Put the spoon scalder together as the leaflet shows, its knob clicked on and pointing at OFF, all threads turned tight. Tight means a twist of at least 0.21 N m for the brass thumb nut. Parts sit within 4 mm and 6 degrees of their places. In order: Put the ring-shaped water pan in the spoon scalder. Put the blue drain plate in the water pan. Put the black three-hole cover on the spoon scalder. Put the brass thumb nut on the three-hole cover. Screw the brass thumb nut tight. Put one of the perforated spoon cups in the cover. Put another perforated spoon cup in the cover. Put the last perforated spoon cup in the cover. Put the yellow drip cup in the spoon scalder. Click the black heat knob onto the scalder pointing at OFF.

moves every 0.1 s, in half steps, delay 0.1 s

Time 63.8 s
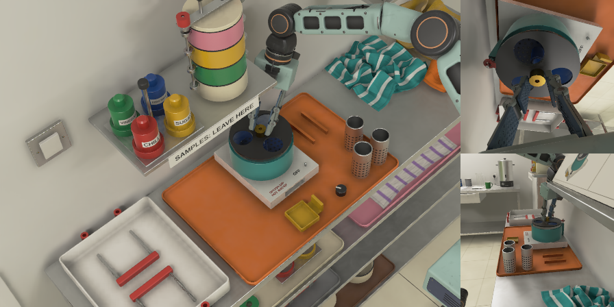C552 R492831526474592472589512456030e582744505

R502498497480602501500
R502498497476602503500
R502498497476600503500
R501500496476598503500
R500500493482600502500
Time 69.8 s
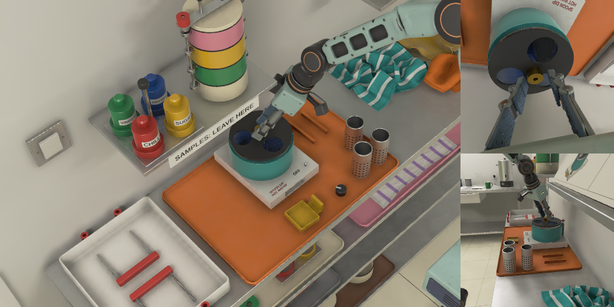C552 R492830524452588503482494402041e588717489

R498500506519402496500
R496502502521400497500
R496502502521402497500
R496500502518400498500
R494500501513402499500
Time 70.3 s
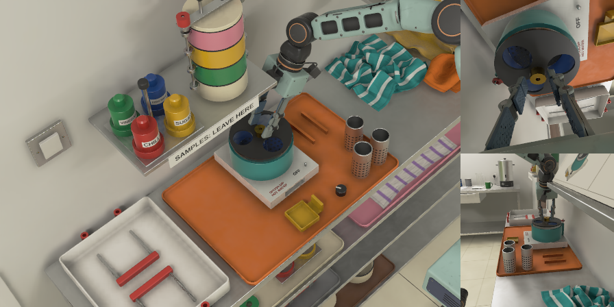C552 R491830526465591478567509427041e589735503

R496502502504406501500
R496502502497412501500
R497502501497436501500
hold
R502498501500496500500
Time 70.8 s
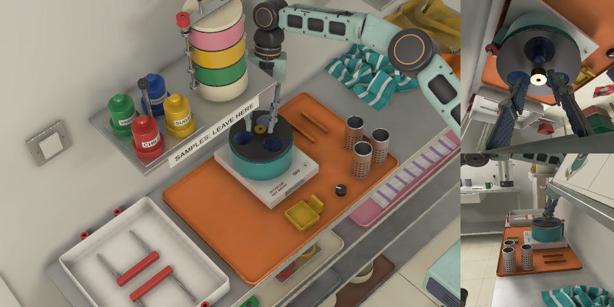C552 R490830526489591461599511498041e570756504

R502498501500500500500
hold
hold
hold
hold
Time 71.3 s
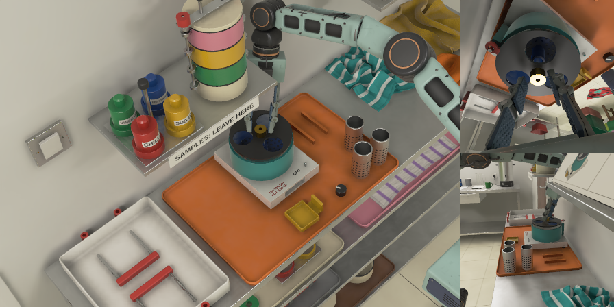C552 R490830526490591461599511500041e569756503

R500502500
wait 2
R500502500500502500487
R500500500501508498500
R502500501503520499500
R503498499503550499500
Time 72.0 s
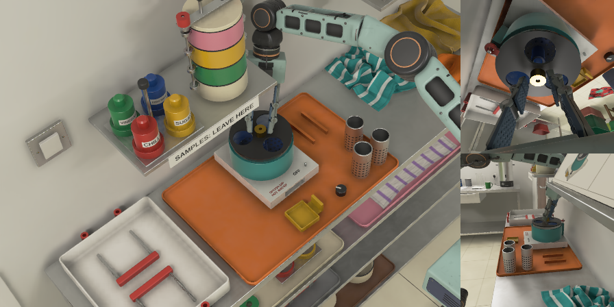C552 R490831526489592462599511498033e570756504

R501498498503580499500
R502498497497594501500
R502498497489598502496
R502498497481600504500
R501498498478598504500
